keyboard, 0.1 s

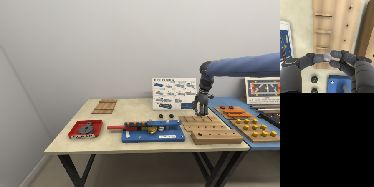R 438 499 658, 0 100 1, 2 1 -100, 15, tips 0 -20 159, 15 17 160, -15 17 160. Base. Camera 584, 0 44 90, 100 0 0

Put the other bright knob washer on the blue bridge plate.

> a23 r10 s13 x15
